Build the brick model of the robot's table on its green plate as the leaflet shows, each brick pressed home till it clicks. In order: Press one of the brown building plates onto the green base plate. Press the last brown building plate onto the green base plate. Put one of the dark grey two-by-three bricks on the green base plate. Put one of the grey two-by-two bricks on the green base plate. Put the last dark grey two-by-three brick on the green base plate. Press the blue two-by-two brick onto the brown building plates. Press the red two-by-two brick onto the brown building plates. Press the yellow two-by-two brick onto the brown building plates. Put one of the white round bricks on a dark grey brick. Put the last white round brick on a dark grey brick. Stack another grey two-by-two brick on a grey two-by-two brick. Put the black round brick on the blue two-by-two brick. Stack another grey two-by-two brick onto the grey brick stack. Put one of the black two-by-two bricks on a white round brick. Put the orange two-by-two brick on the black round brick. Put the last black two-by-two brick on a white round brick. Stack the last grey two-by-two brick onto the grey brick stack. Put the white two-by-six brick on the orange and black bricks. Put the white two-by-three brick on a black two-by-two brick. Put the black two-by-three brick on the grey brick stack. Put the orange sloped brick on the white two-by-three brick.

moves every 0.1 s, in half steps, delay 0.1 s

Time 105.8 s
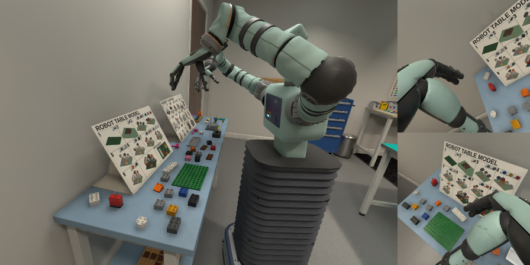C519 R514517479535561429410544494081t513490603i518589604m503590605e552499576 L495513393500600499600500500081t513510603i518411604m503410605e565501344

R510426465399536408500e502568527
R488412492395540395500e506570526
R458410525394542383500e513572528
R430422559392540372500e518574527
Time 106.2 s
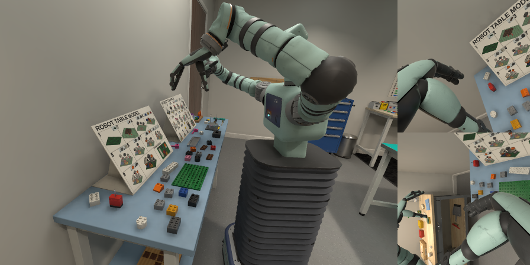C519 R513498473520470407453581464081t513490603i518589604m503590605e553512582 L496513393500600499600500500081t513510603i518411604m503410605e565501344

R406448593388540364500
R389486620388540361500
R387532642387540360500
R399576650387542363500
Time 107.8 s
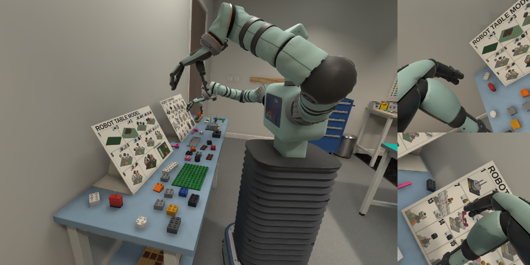C519 R500570557487599505401488490081t513490603i518589604m503590605e588545598 L496513394500600499600500500081t513510603i518411604m503410605e565501344

R531514508492514481500e507498502
R517506504497508490500e500498500
hold
hold
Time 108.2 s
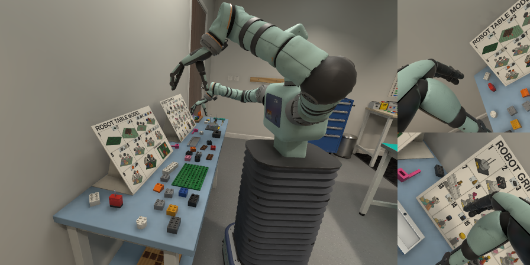C519 R506574559500600500400500500081t513490603i518589604m503590605e590545598 L496513394500600499600500500081t513510603i518411604m503410605e565501344

hold
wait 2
R504496499
R504494499
R504494499
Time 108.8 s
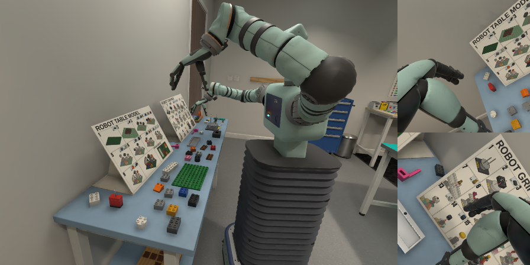C519 R506574559500600500400500500081t513490603i518589604m503590605e590545598 L496513394500600499600500500081t513510603i518411604m503410605e565501344

hold
hold
hold
B495500493
B484500477
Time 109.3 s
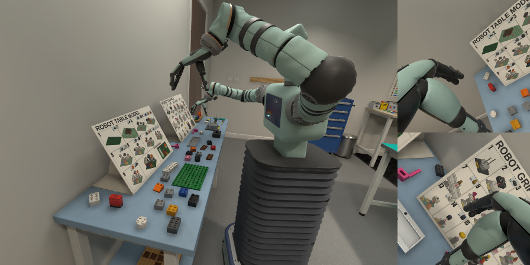C519 R506574559500600500400500500081t513490603i518589604m503590605e590545599 L495513394500600499600500500081t513510603i518411604m503410605e565501344

B471501460
B463501449
B461501446
B465501452
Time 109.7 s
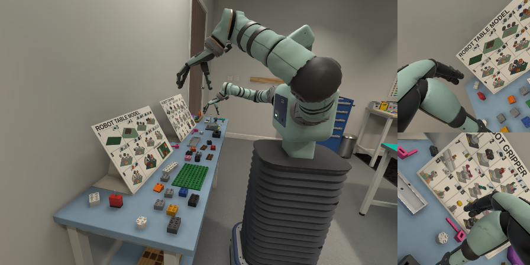C519 R533573571500600500401500513081t513490603i518589604m503590605e617544600 L501513409499600499599501487081t513510603i518411604m503410605e564501350

B474501465
B488500483
hold
hold
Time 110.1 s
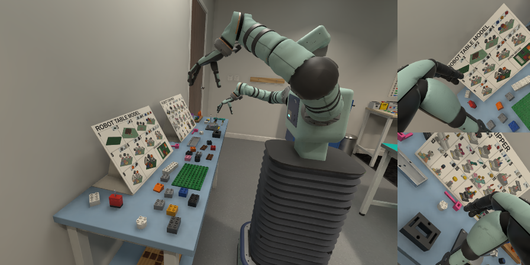C519 R552573578499600500402499522081t513490603i518589604m503590605e642545599 L507512419499600499598501478081t513510603i518411604m503410605e562502356

hold
hold
hold
hold
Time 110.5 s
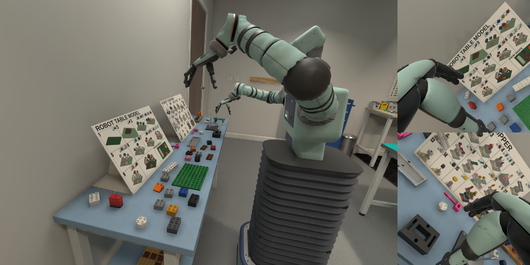C519 R550574578500600500402500522081t513490603i518589604m503590605e642545599 L505513419500600499598500478081t513510603i518411604m503410605e562501356

hold
hold
hold
hold
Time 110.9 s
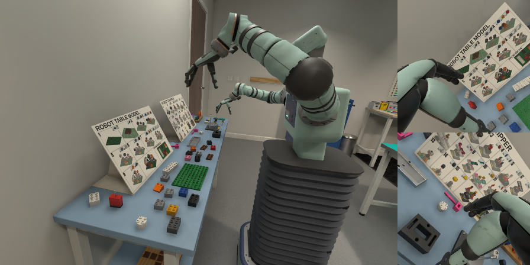C519 R550574578500600500402500522081t513490603i518589604m503590605e642545599 L505513419500600499598500478081t513510603i518411604m503410605e562501356

Li499500500m500504500
Li498500500m500524497
Li496500500m501545480
Li496500500m501545466
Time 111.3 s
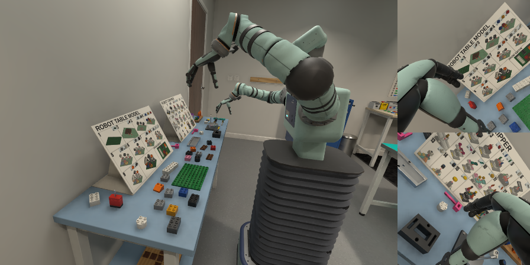C519 R551573578500600500402500522081t513490603i518589604m503590605e642545599 L505513419499600499598500478079t513510603i516411604m504426604e563501356

Lm501527462
Lm500509478
Lm501502492
Lm500501496
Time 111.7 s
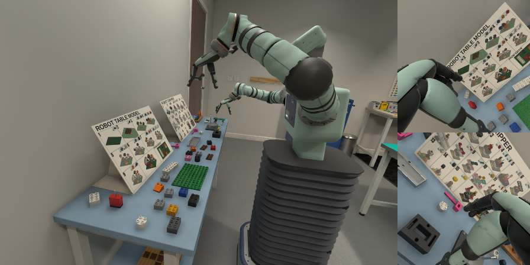C519 R550574578500600500402500522081t513490603i518589604m503590605e642545599 L505513419500600499598500478061t513510603i513412604m505463566e562501356

L503498500t500498501i500502501
L504508507t500493501i500507499
L506522516t500490498i500512494
L510536528t500488494i500513489
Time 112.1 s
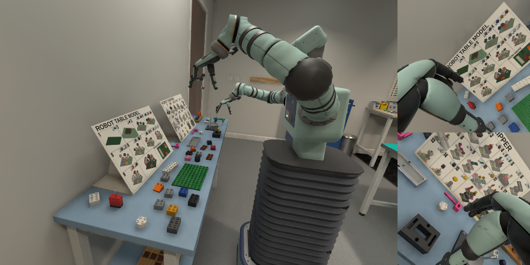C519 R551573578500600500402500522081t513490603i518589604m503590605e642545599 L505515420500600499598500478054t513507604i513418605m505463563e562502356

L514546538500502500500i500511488
L516560547i500503494
L517570554t497502492i500503496
L518574558502502499500
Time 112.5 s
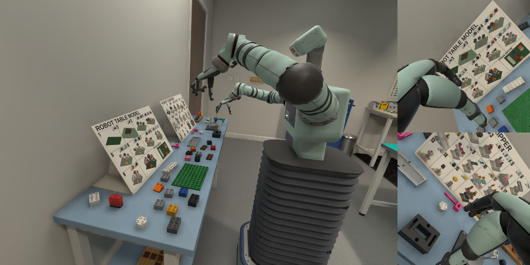C519 R551574578500600500402500522081t513490603i518589604m503590605e642545599 L508527429499600499597500478032t513491607i513430593m505463562e559504358

L518574558t499501488
L516574557500502500500t499499493
L516574557t500497495
L518574558t500498499i500501500
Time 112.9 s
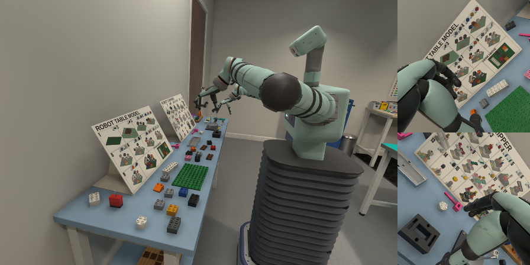C519 R551574578500600500402500522081t513490603i518589604m503590605e642545599 L511544443500600499597500476032t513492593i513432591m505463562e552510364

L519574557503502500500t500497501i500504500m501500499
L518574555t500499500i499500500m501500500
L516574557500502500500t500499498i500499500
L518574558500502500500t500499498
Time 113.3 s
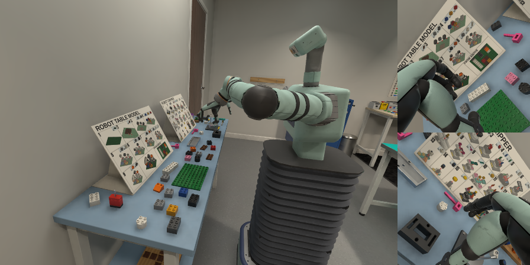C519 R551574578500600500402500522081t513490603i518589604m503590605e642545599 L515561456500600500597500476028t513490592i513434591m506463562e544518373

L518572558
L518574555501502502500
L518574555501504502500
L518574555
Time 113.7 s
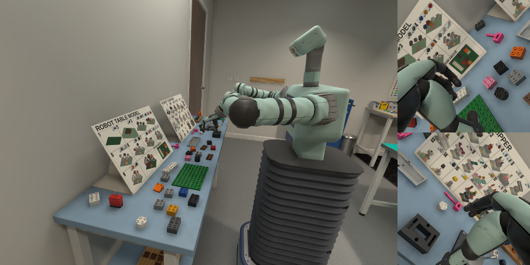C519 R551574578500600500402500522081t513490603i518589604m503590605e642545599 L518578469500600499597500474028t513489590i513433591m506463562e538529386

L516574557
L515574555
L517572554501502502500
L516564547
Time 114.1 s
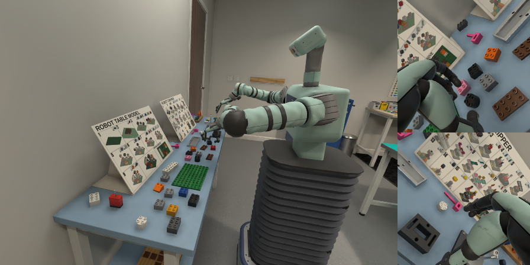C519 R551574578500600500402500522081t513490603i518589604m503590605e642545599 L522595482500600499596500473028t513489590i513433591m506463562e536541400

L513554537
L507542523503502500500
L505532512
L503516503
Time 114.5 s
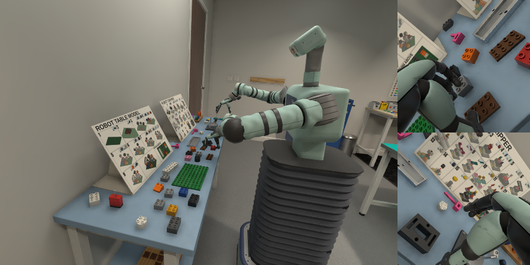C519 R551574578500600500402500522081t513490603i518589604m503590605e642545599 L524607490500600500596500472028t513489590i513433591m506463562e538551409

L502502499500500500500
hold
hold
hold
hold
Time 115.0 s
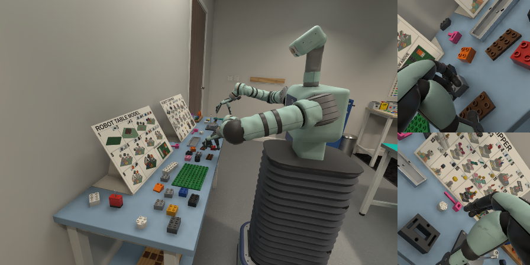C519 R551574578500600500402500522081t513490603i518589604m503590605e642545599 L524609490500600500596500472028t513489590i513433591m506463562e538552410

L500496497
L502494496
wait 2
L502506499
L502518499
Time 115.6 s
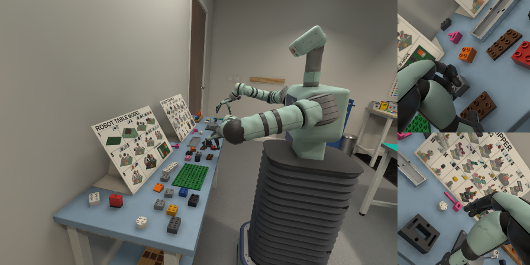C519 R551574578500600500402500522081t513490603i518589604m503590605e642545599 L524608490500600500596500472028t513489590i513433591m506463562e538552409

L502532499
L502542499
L503536497
L503522497
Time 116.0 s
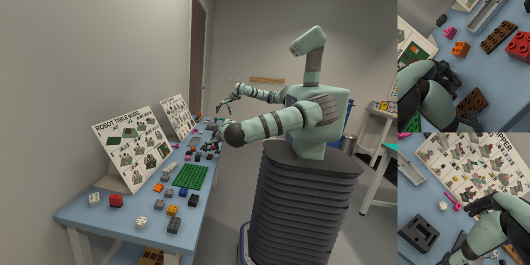C519 R551574578500600500402500522081t513490603i518589604m503590605e642545599 L524616490500600500596500472028t513489590i513433591m506463562e540556410

L502512499
L502508499
hold
hold
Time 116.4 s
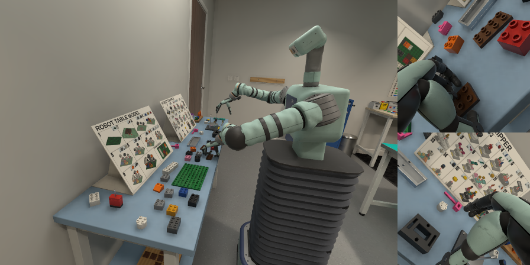C519 R551574578500600500402500522081t513490603i518589604m503590605e642545599 L524620491500600500596500472028t513489590i513433591m506463562e541559410

hold
L500498497t500496500i500505500
L502496496
L502494496t500496500
Lt501497500i501505500
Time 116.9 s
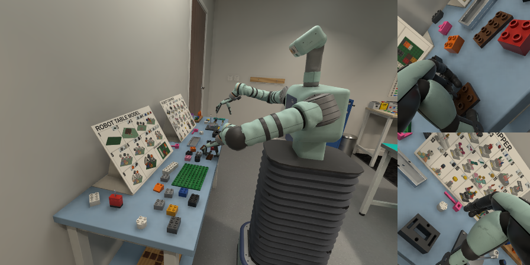C519 R551574578500600500402500522081t513490603i518589604m503590605e642545599 L524620490500600500596500472024t513486590i513436591m506463562e541559410

hold
Li500504500
Lt500498500i500504501
Lt500498500i500504501
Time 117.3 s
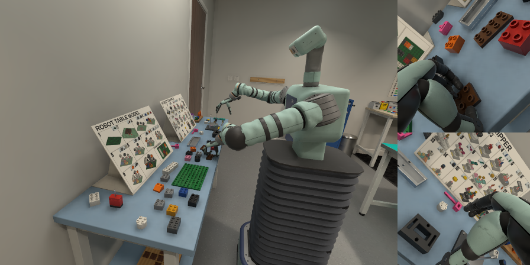C519 R551574578500600500402500522081t513490603i518589604m503590605e642545599 L524619490500600500596500472019t514483590i514441591m506463562e541558410

Li500500501
Li500502499m500500499
Lt500497499i501504498m500500497
hold
Lt500496499i501505498m500500497
L500496497m500500497
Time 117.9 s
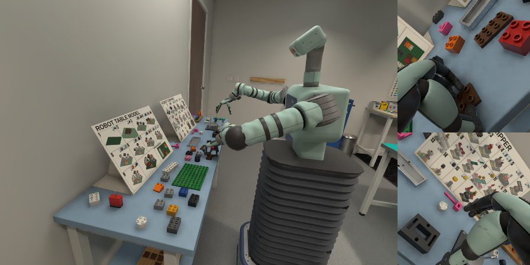C519 R551574578500600500402500522081t513490603i518589604m503590605e642545599 L524619490500600500596500472016t514482591i514442592m506463560e540558410

L500492497
L502488499m500500497
L500484497
L499478493
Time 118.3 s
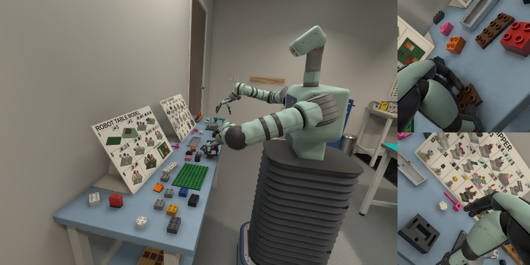C519 R551574578500600500402500522081t513490603i518589604m503590605e642545599 L524618490500600500596500472016t514481591i514442592m506463557e540558410

L496476485500508500500m500499498
L490482479500518500500
L487486472500524500500
L482486466501530502500
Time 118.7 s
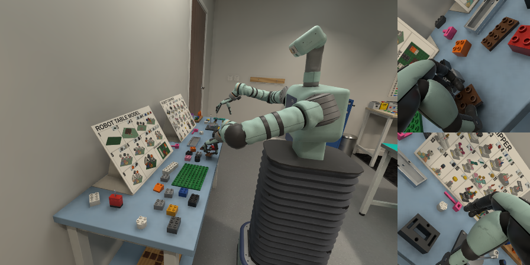C519 R551574578500600500402500521081t513490603i518589604m503590605e642545599 L523614488500600500594500465016t514481591i514442592m506463554e539555406

L479488463502534499500e496468446
L479490460502534499500e499466449
L481488461500534500500
L481488461500534500500
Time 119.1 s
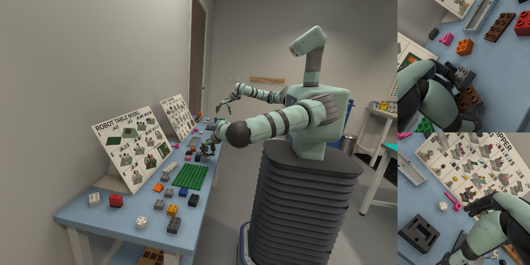C519 R551574578500600500402500521081t513490603i518589604m503590605e642545599 L518612480500600500583500444016t514481591i514442592m506462554e539549394

L481490461500534500500
L481490461500534500500
L479490460502534499500
L479490460502534499500
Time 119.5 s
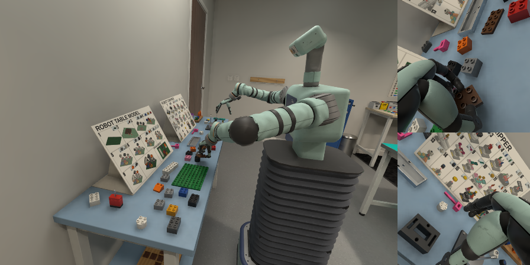C519 R551574578500600500402500521081t513490603i518589604m503590605e642545599 L514610472500600500565500424016t514481591i514442591m506462554e540542385

L479488463500534500500
L479488463500534500500
L478488461500534500500
L478490461498532501500
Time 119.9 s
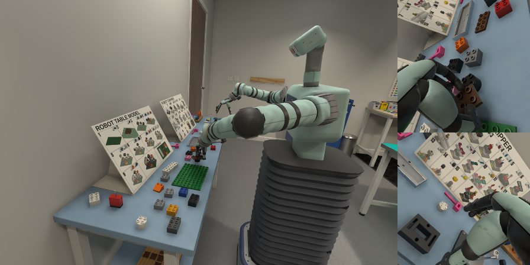C519 R551574578500600500402500522081t513490603i518589604m503590605e642545599 L509609464500600500543500410016t514481591i514443591m506462554e540534380

L481490461498534501500
L482490463500534500500
L481490461500534500500
L481490461500536500500
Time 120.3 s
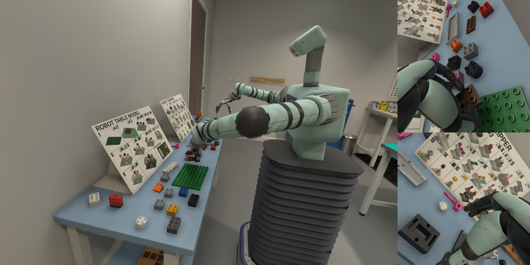C519 R551574578500600500402500521081t513490603i518589604m503590605e642545599 L504607456500600500519500402015t514481591i514443591m506462554e542534376

L482492463500536500500
L482494463500534500500e498514507
L483494465500532500500
L485494470500528500500
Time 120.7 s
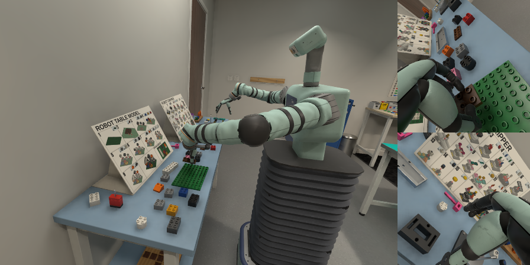C519 R551574578500600500402500522081t513490603i518589604m503590605e642545599 L499606447500600500492500400015t514481591i515443591m506462554e543538375

L489502478500520500500
L494510487500510500500
L499512493500504500500
L503506497498502501500
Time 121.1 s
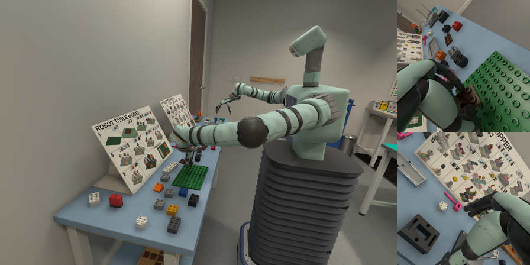C519 R551574578500600500402500522081t513490603i518589604m503590605e642545599 L496607443500600501477501403015t514481591i515443591m506462554e542541377

hold
hold
hold
hold
hold
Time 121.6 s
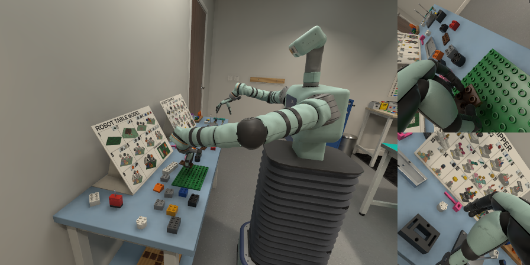C519 R551574578500600500402500522081t513490603i518589604m503590605e642545599 L496608442500600500476500403016t514481591i514443591m506462554e542542377

hold
L503498500
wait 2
L502496499
L502500499497498500500
L502508496493492498500
L502518496493492498500
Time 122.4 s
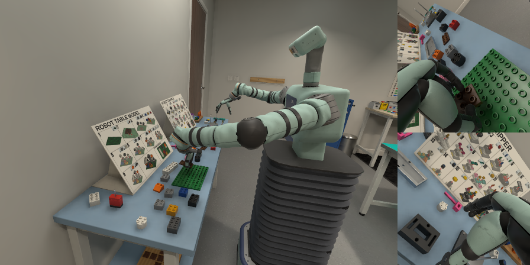C519 R551574578500600500402500522081t513490603i518589604m503590605e642545599 L496608442500600499477499403016t514481591i514443591m506462554e542542378

L502524499
L502524499
L502516499
L502510499
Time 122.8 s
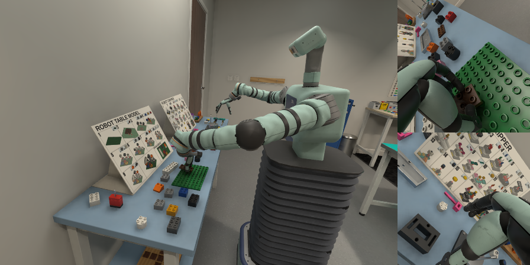C519 R551574578500600500402500522081t513490603i518589604m503590605e642545599 L496614442501600496480496402015t514481591i514443591m506462554e542544379

L503506497
L504502499
hold
L502498499
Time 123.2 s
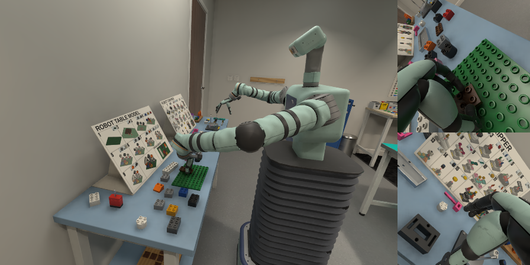C519 R551574578500600500402500522081t513490603i518589604m503590605e642545599 L496616442501600496480496402015t514481591i514443591m506462554e542545379

hold
hold
L502498499500498500500
hold
L499500498
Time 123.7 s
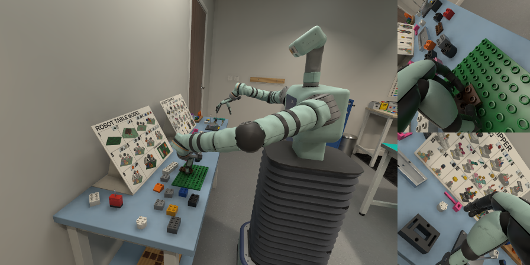C519 R551574578500600500402500522081t513490603i518589604m503590605e642545599 L496616442501600496481496402015t514481591i515443591m506462554e542545380

L497502497
L502500496
L506500498
L506500500
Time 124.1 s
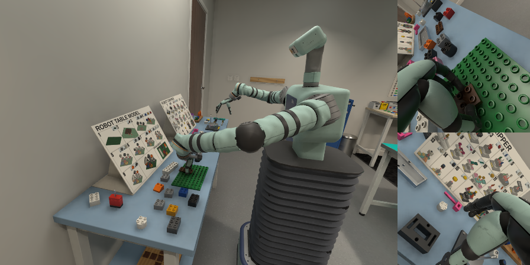C519 R551574578500600500402500522081t513490603i518589604m503590605e642545599 L496616442501600496481496402015t514481591i514443591m506462554e542546380

L504500502
L501500502
L498500501
L500500500
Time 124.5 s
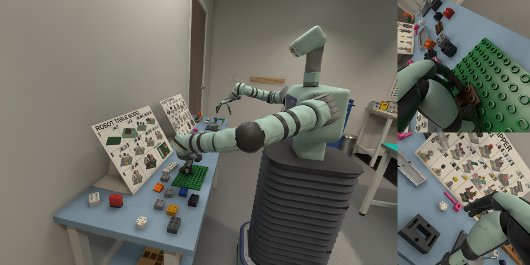C519 R551573578500600500402500521081t513490603i518589604m503590605e642545599 L496616442501600496481496402016t514481591i515443591m506462554e542546380

L503500497
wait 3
Li500504499m500500501
Lt500499499i499500500m500501504
Lt500502500i499496500m500500505
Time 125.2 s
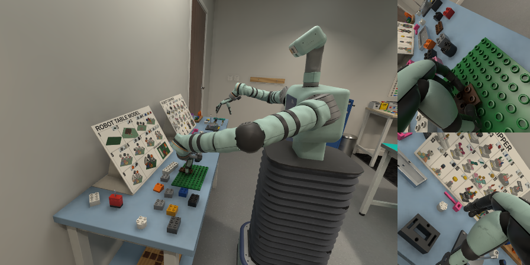C519 R551574578500600500402500522081t513490603i518589604m503590605e642545599 L496616442501600496481496402016t514481591i514443591m506462554e542546380

Lt500503500i499495501m499500505
Lt500504500i499494501m499500505
Lt500502500i499495501
Li500498500
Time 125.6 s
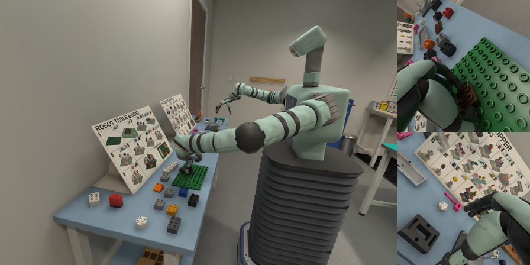C519 R551574578500600500402500522081t513490603i518589604m503590605e642545599 L496617442501600496481496402020t514483590i514439591m505463560e542546380

L503496500
Li500501500
L502494499
L502492499
L502488499
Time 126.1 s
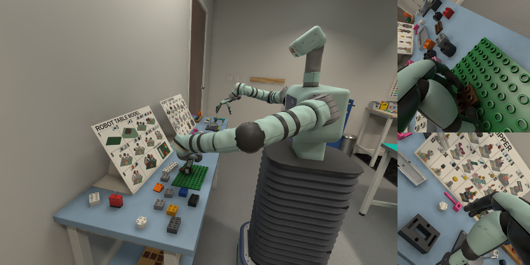C519 R551574578500600500402500522081t513490603i518589604m503590605e642545599 L496616442501600496481496402021t514484590i513437592m505463562e542546380

L502484499501500502500
L503482497507500502500
L503486497507500502500
hold
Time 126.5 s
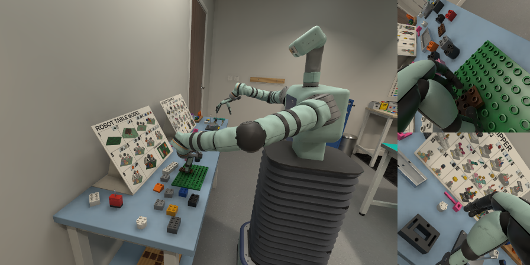C519 R551574578500600500402500521081t513490603i518589604m503590605e642545599 L496614442500600498481498402021t514484590i514437592m505463562e543545378

hold
hold
L493496501t500497500i500503500e495498512
L484496503503500500500t501495500i501505500e491500521
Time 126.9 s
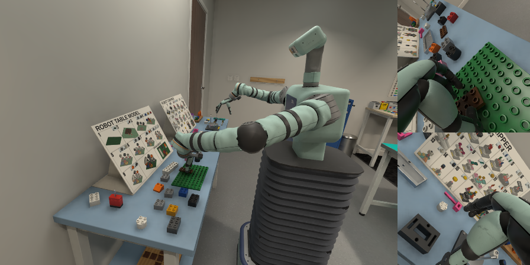C519 R551574578500600500402500522081t513490603i518589604m503590605e642545599 L496613442500600499481499402021t514484590i514437592m505463562e543545378

L483496504i501505500
L485498504t500497500i500505500
L490498503t500498500i500505500
L497498500t500498500i501505500
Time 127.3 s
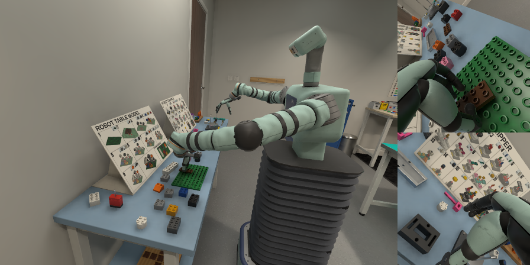C519 R551574578500600500402500522081t513490603i518589604m503590605e642545599 L492613443500600501481501402013t514479591i514443592m505463562e541545382

L502502499t500498500i501505500
L503506497t500497500i500505500
L502506499t500497500i500505500
L502504499t500496500i500505500
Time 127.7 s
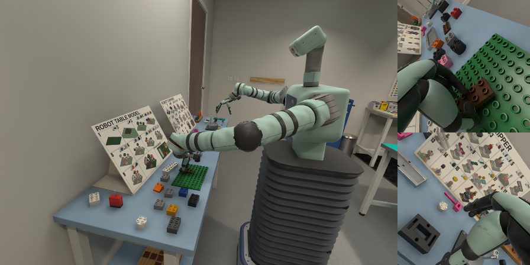C519 R551574578500600500402500522081t513490603i518589604m503590605e642545599 L492614443500600500481500402008t514476591i515449592m505463562e541546382

Lt500498500i501505500
L500500497t500502500i501505500
L502500496i501505500
L505498496t500498499i500502499
